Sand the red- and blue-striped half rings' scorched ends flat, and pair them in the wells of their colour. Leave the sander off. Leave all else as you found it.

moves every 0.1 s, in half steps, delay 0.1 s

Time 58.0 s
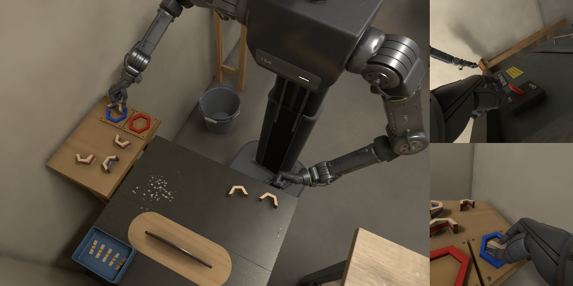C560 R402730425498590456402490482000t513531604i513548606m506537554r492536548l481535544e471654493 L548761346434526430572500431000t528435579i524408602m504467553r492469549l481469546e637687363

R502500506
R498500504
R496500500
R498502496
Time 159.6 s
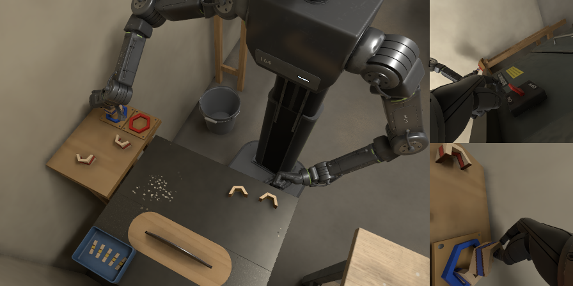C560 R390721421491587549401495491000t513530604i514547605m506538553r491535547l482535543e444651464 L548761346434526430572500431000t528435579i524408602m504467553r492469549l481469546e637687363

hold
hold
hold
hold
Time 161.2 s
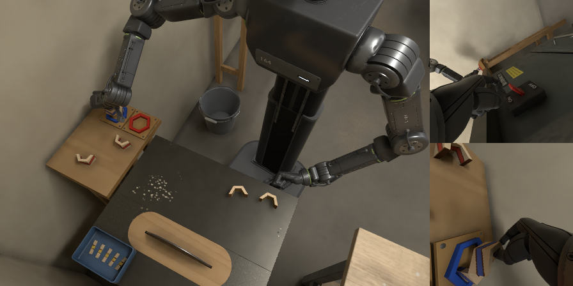C560 R390723421494587550400496494000t513530604i514547605m506538553r491535547l482535543e444651463 L548761346434526430572500431000t528435579i524408602m504467553r492469549l481469546e637687363

R502526504
R504524504
R504518502
R504514500
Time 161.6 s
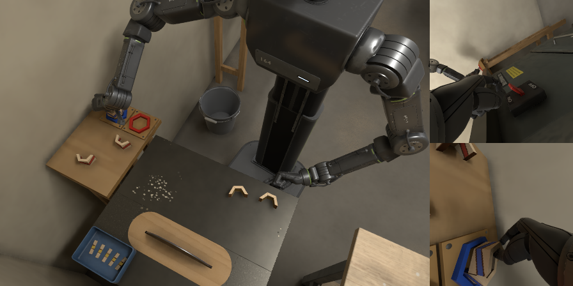C560 R390728421495587550400497495000t513530604i514547605m506538553r491535547l482535543e444652461 L548761346434526430572500431000t528435579i524408602m504467553r492469549l481469546e637687363

R504508500
R506504502
R506502506
R504500506
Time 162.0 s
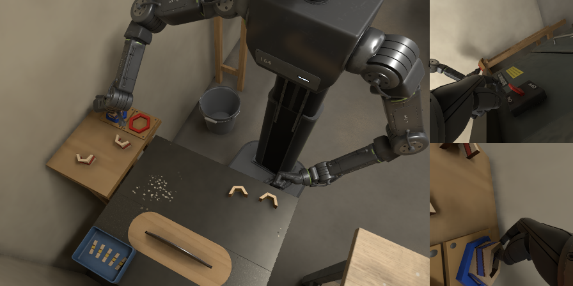C560 R390729421495587550400497495000t512531604i513547605m506538553r491535547l482535543e444653460 L548761346434526430572500431000t528435579i524408602m504467553r492469549l481469546e637687363

R500500504
R496500502
R498500498
R502500496
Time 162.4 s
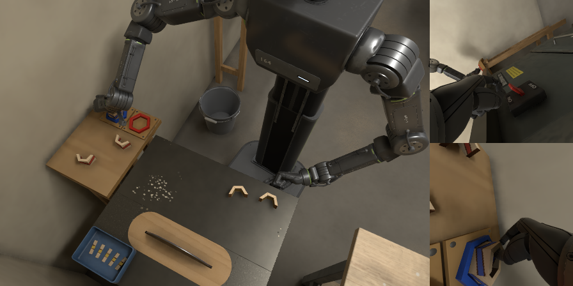C560 R390730422495587550400497495000t513531604i514547605m506538553r491535547l482535543e444653460 L548761346434526430572500431000t528435579i524408602m504467553r492469549l481469546e637687363

R506500496
R508500499
R506500504
R504502506
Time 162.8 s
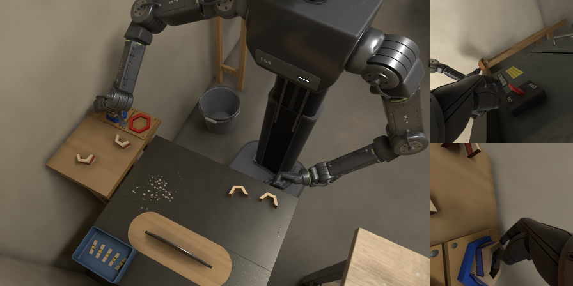C560 R390730421495587550400497495000t513531604i513547605m506538553r491535547l482535543e444654460 L548761346434526430572500431000t528435579i524408602m504467553r492469549l481469546e637687363

R502502502
R500502500
R502502498
hold
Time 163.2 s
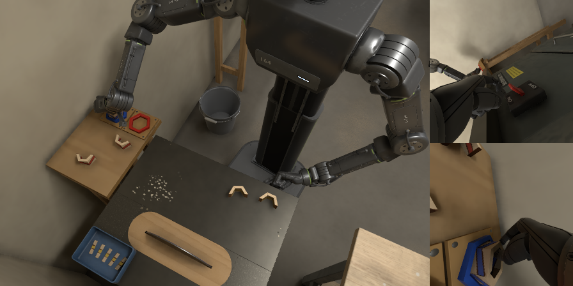C560 R390731422495587550400497495000t513531604i513547605m506538553r491535547l482535543e444654460 L548761346434526430572500431000t528435579i524408602m504467553r492469549l481469546e637687363

hold
hold
hold
hold
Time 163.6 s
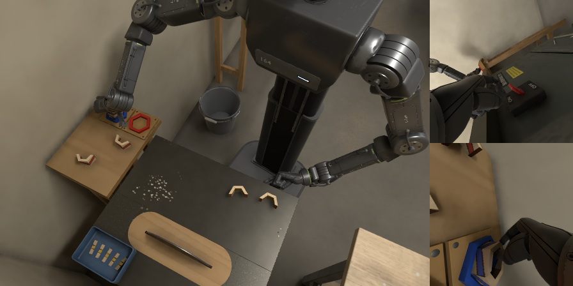C560 R390731422495587550400497495000t513531604i513547605m506538553r491535547l482535543e444654460 L548761346434526430572500431000t528435579i524408602m504467553r492469549l481469546e637687363

hold
R502500500
R502502500
hold
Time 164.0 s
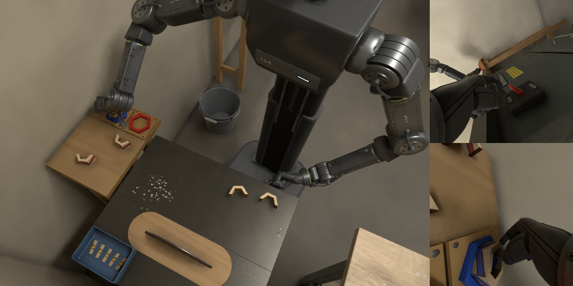C560 R390731422495587550400497495000t513531604i513547605m506538553r491535547l482535543e444654460 L548761346434526430572500431000t528435579i524408602m504467553r492469549l481469546e637687363

hold
hold
Rt502509497i502491497r500501500
Rt501503499i501497499
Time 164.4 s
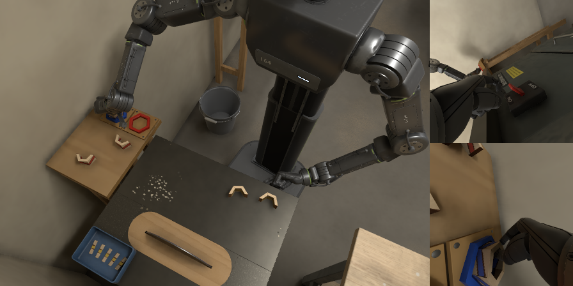C560 R390732421495587550400497495000t512531604i514547605m506538553r491535547l482535543e444655460 L548761346434526430572500431000t528435579i524408602m504467553r492469549l481469546e637687363

Rt500499500i500501500r500499500
Rt500499500i499501500r500499500
Rt500498500i499502500
R502500502t500498500i499502500
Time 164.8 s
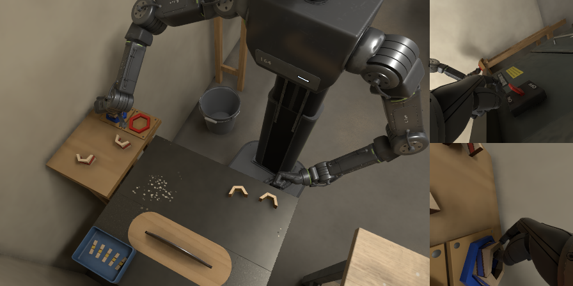C560 R390732421495587550400497495002t512529604i513549606m506538553r491535547l482535543e444655460 L548761346434526430572500431000t528435579i524408602m504467553r492469549l481469546e637687363

Rt500495500i499506500m500500501r500500501l500500501
Rm500500502r500500503l500499503
Rm500499506r500499503
Ri500501500m500499504r500499506l501499504
